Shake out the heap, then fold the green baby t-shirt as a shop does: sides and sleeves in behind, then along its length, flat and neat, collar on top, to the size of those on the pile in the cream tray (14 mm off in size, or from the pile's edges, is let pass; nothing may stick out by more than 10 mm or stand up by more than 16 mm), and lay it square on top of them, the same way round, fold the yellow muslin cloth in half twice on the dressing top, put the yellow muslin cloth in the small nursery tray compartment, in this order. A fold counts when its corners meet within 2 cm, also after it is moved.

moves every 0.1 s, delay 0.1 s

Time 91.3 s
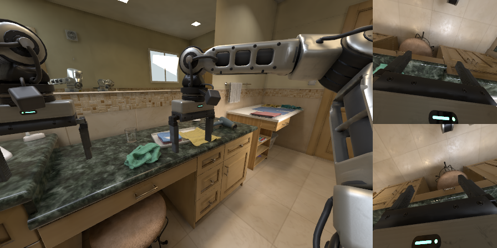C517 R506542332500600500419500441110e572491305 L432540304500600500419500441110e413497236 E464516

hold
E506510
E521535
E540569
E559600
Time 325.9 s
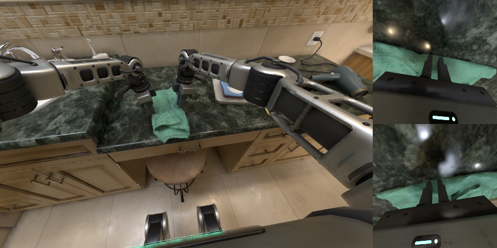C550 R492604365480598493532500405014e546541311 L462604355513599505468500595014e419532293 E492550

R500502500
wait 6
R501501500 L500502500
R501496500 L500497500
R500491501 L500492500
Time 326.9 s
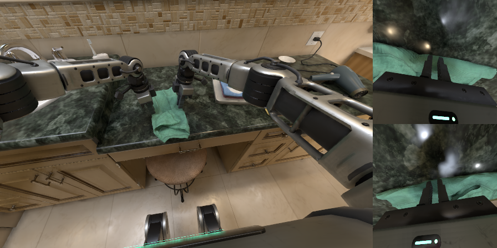C550 R492604365480598493532500405014e546540311 L462604355513599505468500595014e419531293 E492550

R500486501 L500487500
R499483500 L500484500
R500485500 L500484500
R500488499 L500487499500500500503
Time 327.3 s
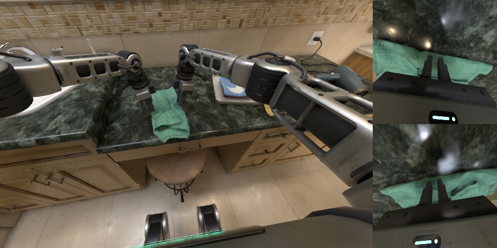C550 R492598365480598493532500405014e547537312 L462599355513599505468500595014e418528293 E492550

R502492493500500499500 L502492493
R504495485501500499506 L504495486500500500503
R507497476501500498500 L506496477
R509497468501500497508 L509496470500500500504
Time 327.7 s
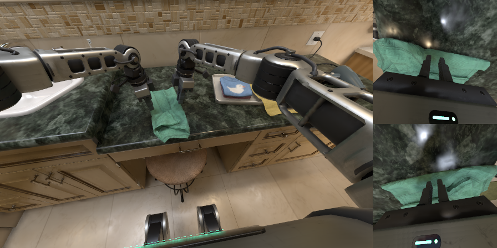C550 R493595360482598494532500405020e556536312 L463595351513599505468500595020e414525291 E492550

R509498465501500497500 L510497467
R509498465500500497500 L509498467
R507499472500499498500 L507499474
R504499481500499499500 L505499482
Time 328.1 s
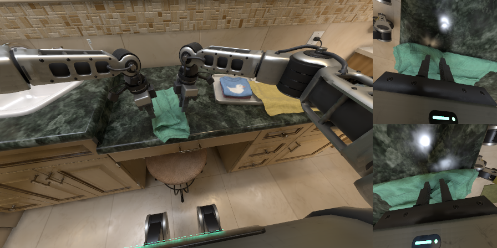C550 R497594346486599495532500405024e568534312 L467594337513599505468499595024e408522287 E492550

R502502490500500499500 L503502491
R501505497500500499503 L501504497499500500503
R500509500 L500508500
R500511500 L500511500
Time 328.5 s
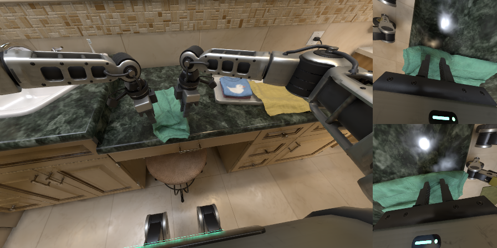C550 R498596342487599496532500405027e569535311 L468595334513599504468500595027e407523287 E492550

R500513500 L500514500
R500514500 L500514500
R500514500 L500514500
R500512500 L500512500
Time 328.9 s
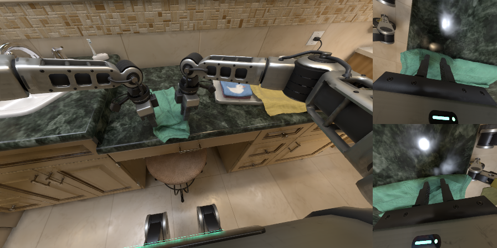C550 R498601342487599496532500405027e568538311 L468601334513599504468500595027e408526288 E492550

R500509500500500500497 L500509500500500500497
R499506500500500500496 L500506500500500500508
hold
R500502500500500500503
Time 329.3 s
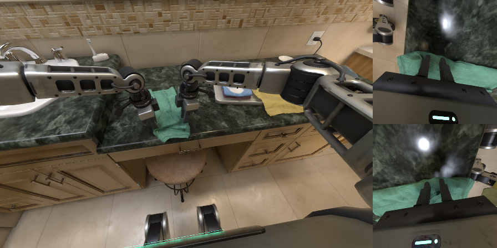C550 R498604342487599496533500405023e568539311 L468604334513599504468500595025e408527288 E492550

L500501500
hold
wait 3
R501501497 L501501498
R502501495 L501501495
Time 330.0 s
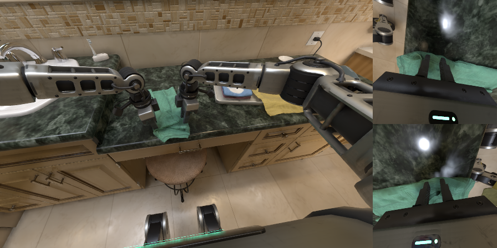C550 R498604342487599496533500405026e568539311 L468604334513599504468500595025e408527288 E492550

R502502492 L502501493
R503502491 L502501492e497496498
R504501490 L503501491e499494499
R504502489 L503501490e497497498
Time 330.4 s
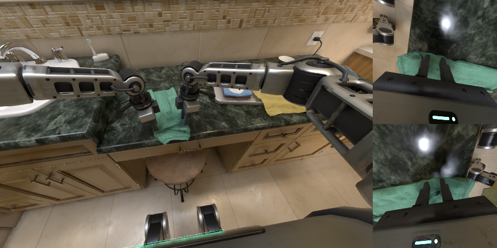C550 R499605339487599496533500405026e571540310 L469605331513599504468500595025e407526288 E492550

R503502489 L503501490e497499498
R504501489499500500500 L502501490
R504501489 L503501490
R504502490 L503501491500500500500
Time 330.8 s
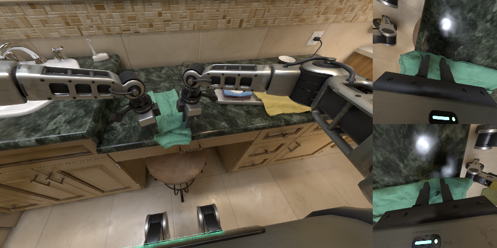C550 R500604335487599496532500405026e574539310 L470604327513599504468500595025e406525287 E492550

R503502491 L502501492
R503502492 L502502493
R502502494 L501502495
L501501497
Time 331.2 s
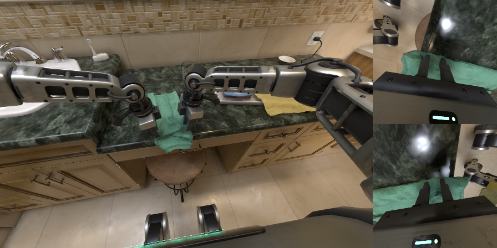C550 R501604332487599496532500405026e576539309 L471604324513599505468500595025e406525287 E492550

R501502498
R501501499
R501498499 L500498500
R501495500 L500495500
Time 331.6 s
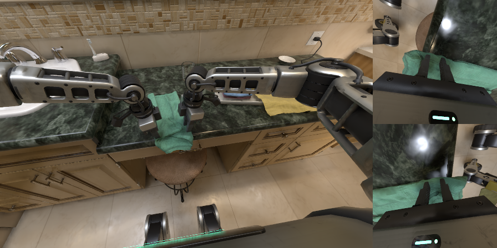C550 R501604331487599496532500405026e576539309 L471604323513599505468500595025e406525286 E492550

R500490500e500491501 L500490500
R500485500 L500485501
R500483500 L500482501
R501483500500500500503 L500483500500500500503
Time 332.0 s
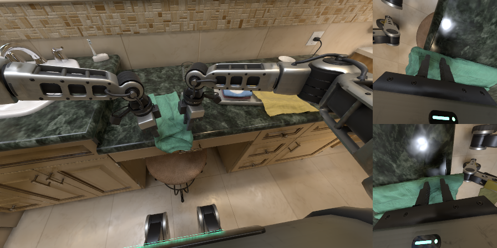C550 R502600331487599495532500405026e576536309 L471600323513599504468500595025e405522286 E492550

R504483499 L497484499
R508483499501500501504 L493484497501501499506
R515483499502501502500 L488483496502502499500
R521483498503501502507 L483482494502503498506
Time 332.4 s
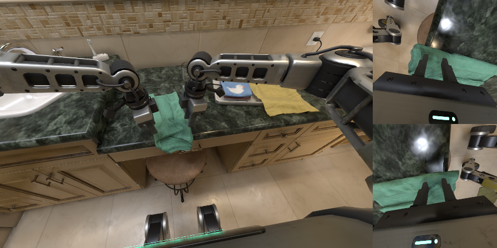C550 R504593330486599496532501405033e581533308 L469593322514599505469499595034e401519283 E492550

R526482498503501503500 L479482493502504498500
R528482497503501503506 L476483492503504498506
R528483497503501503500 L477484492503503498500
R527485497503501503504 L478486492503503498504
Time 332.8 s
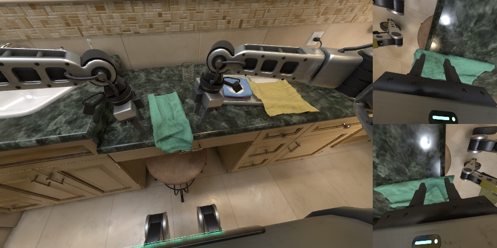C550 R515585329482598502531507405046e594530302 L460585319517598509474496596046e391517273 E492550

R523488498503500502500 L482488494502503499500
R517491499502500502500 L486490495502502499500
R509495500 L492495497
R503498500
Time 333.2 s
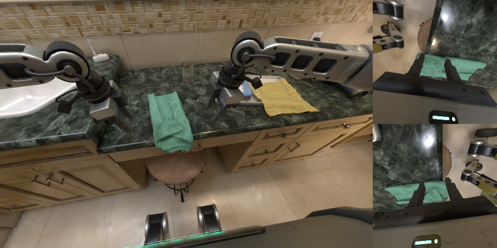C550 R524580329478597505530512405050e602529296 L453580317520597512477493597050e385516266 E492550

hold
L500500501
R500501499501500500503 L500500500500501500503
R498503497502500502500 L503503498503502498500
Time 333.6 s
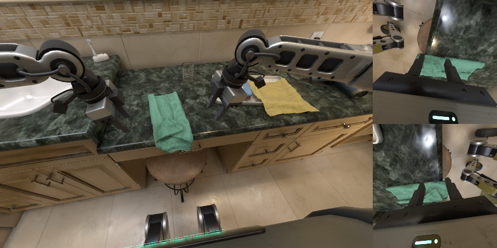C550 R524580329478597505530512405051e602529296 L452580317519597511477493597050e385516266 E492550

R497506494503499504504 L507507496506502496507
R495509491505498506500 L511509494508503495500
R493510489506497507504 L513511493509504494511
R493512488506497507500 L514512492511504492500
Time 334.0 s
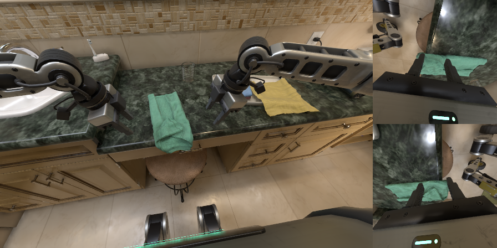C550 R523583326472595511530520407061e606531293 L456583315526595519481485597061e383519263 E492550

R492512487507497508505 L515512492512504492505
R492513486507497509500 L516512492513504492500
R493513486508497509505 L516513491513504492505
R493513486508497508500 L516513490513505493500
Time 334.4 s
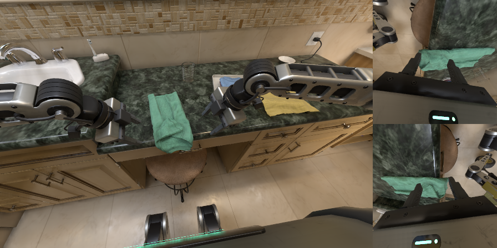C550 R519588320460590519531533411071e611535287 L462588311538586534484470594071e379526258 E492550

R492512486509497508505 L515512491514505494505e495530487
R493512488509497508500 L513511492515504494500e494542480
R494511489509497508504 L510511492515503495504e496545476
R495510491510498507500 L508510493514503498500e499539478
